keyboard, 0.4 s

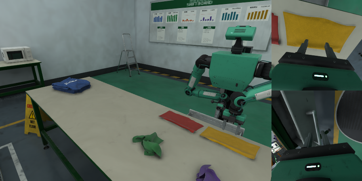R 744 758 1232, -47 74 -49, 51 68 53, 32. L 581 577 793, 1 100 1, 72 0 -69, 60. Base. Camera 1459, 0 37 93, 100 0 0

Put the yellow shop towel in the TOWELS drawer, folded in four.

R> r28 s1 L> a1
